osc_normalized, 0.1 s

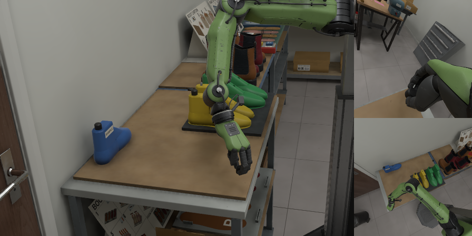R 445 -441 79, 0 1 -100, 81 59 1, 18, tips 15 31 124, 23 64 125, 6 64 125, -10 42 58. Base. Camera 1563 -316 746, -88 -24 -41, -23 97 -7

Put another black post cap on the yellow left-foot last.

[-0.001, 0.003, 0.063, 0.000, 0.000, 0.000, 0.94, 0.000, 0.000, 0.000, 0.000, 0.000, 0.000, 0.000, 0.000, 0.000, 0.000, 0.000, 0.000, 0.000, 0.000, 0.000]
